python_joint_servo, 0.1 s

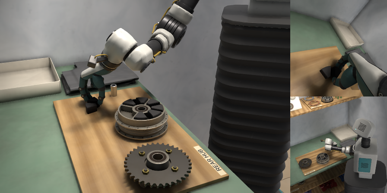R joints 10 28 82 -10 -100 98, 375 -526 39, 0 -1 -100, -28 -96 1, 34, tips 15 21 124, 23 71 125, 7 69 126, -10 40 66, -22 39 60. Torso joints 448. Base. Camera 1164 -125 471, -86 -25 -44, -28 96 0
arm.servo_j([0.183, 0.480, 1.429, -0.175, -1.747, 1.716])
arm.gripper.move(0.034)
arm.move_thumb(0.015, 0.021, 0.124)
arm.move_index(0.023, 0.071, 0.125)
arm.move_middle(0.007, 0.069, 0.126)
arm.move_ring(-0.010, 0.040, 0.066)
arm.move_little(-0.022, 0.039, 0.060)
torso.move(0.448)
base.move(0.000, 0.000, 0.000)

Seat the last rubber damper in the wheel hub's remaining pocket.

arm.servo_j([0.183, 0.478, 1.423, -0.178, -1.741, 1.718])
arm.gripper.move(0.028)
arm.move_thumb(0.015, 0.023, 0.124)
arm.move_index(0.023, 0.067, 0.125)
arm.move_middle(0.007, 0.068, 0.126)
arm.move_little(-0.021, 0.039, 0.060)
